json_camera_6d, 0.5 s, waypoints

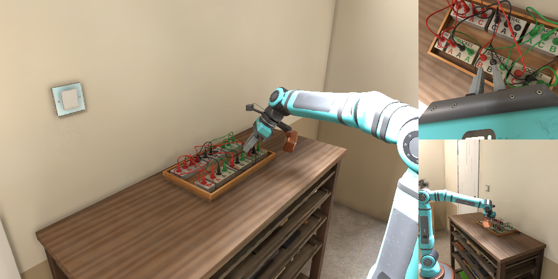R 144 30 1206, -55 74 39, 9 -41 91, 18. Base. Camera 632, -1 -91 -41
{"arm": {"position": [0.144, 0.030, 1.206], "rotation": [-0.834, -0.528, -0.160, 0.086, -0.411, 0.908], "gripper": 0.018}, "base": [0.000, 0.000, 0.000]}

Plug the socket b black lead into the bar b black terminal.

{"arm": {"position": [0.158, -0.008, 1.213], "rotation": [-0.660, -0.163, -0.734, -0.678, -0.291, 0.675], "gripper": 0.018}, "base": [0.000, 0.000, 0.000]}
